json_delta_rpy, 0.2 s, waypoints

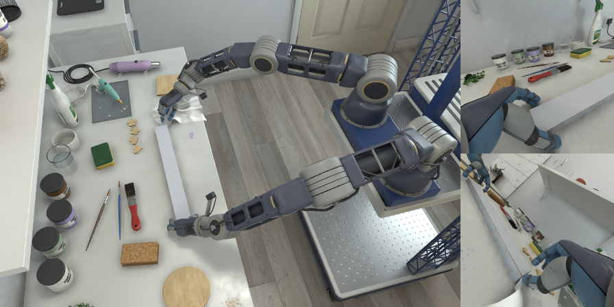R 883 -375 48, 39 31 -87, 74 45 50, 12, tips 12 22 105, 13 56 105, 5 37 62, -8 34 55. L 889 54 25, 3 -62 -79, -100 -5 1, 66, tips 13 0 105, 20 -79 105, 5 -79 105, -8 -34 56. Camera 851 591 1083, -13 -58 -81, -97 24 -1

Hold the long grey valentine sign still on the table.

{"right": {"position": {"x": 0.1, "y": 0.0, "z": 0.1}, "grip": 0.14, "index": {"index_x": -0.4, "index_y": 0.2, "index_z": 0.3}, "middle": {"middle_x": -0.1, "middle_y": -0.1, "middle_z": 0.0}, "ring": {"ring_x": 0.0, "ring_y": 0.0, "ring_z": 0.1}}, "left": {"position": {"x": 0.1, "y": -0.2, "z": -4.1}, "thumb": {"thumb_x": 0.1, "thumb_y": -0.7, "thumb_z": -0.6}, "index": {"index_x": 0.0, "index_y": -0.1, "index_z": 0.0}, "middle": {"middle_x": 0.0, "middle_y": -0.5, "middle_z": 0.0}, "ring": {"ring_x": 0.0, "ring_y": 0.0, "ring_z": 0.1}}}
